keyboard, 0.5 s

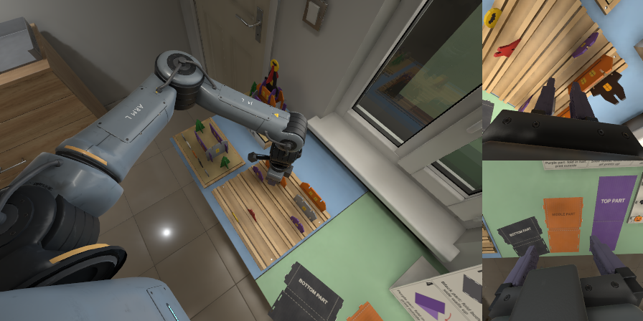R 415 583 -205, 0 100 0, 68 0 -74, 94. L 120 708 288, 0 100 0, 39 0 92, 29. Base. Head 47 63. Camera 837, 0 89 46, 100 0 0

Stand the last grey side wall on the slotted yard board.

L> d76 f9 s55 e19
